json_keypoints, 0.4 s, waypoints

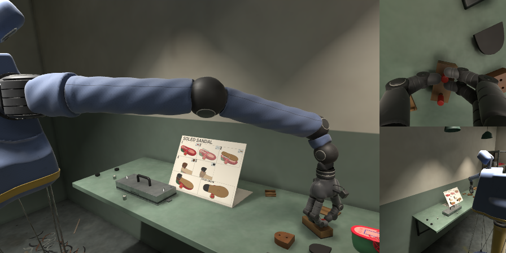R 684 -984 46, 0 0 -100, -84 55 1, 4, tips 0 -14 159, 15 11 160, -15 13 161. Base. Camera -291 -1168 620, 77 61 -20, 60 -79 -8
{"arm": {"points": [684.1, -984.8, 165.9, 693.6, -990.9, 45.8, 673.6, -977.8, 45.9], "thumb": [0.0, -14.3, 158.8], "index": [15.2, 11.4, 160.3], "middle": [-15.2, 12.7, 160.7]}, "base": [0.0, 0.0, 0.000]}

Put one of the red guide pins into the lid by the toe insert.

{"arm": {"points": [683.9, -983.8, 173.7, 692.6, -989.6, 53.6, 674.8, -978.1, 53.7], "thumb": [0.0, -13.4, 156.8], "index": [15.2, 11.6, 159.3], "middle": [-15.2, 9.5, 159.1]}, "base": [0.0, -0.4, 0.000]}
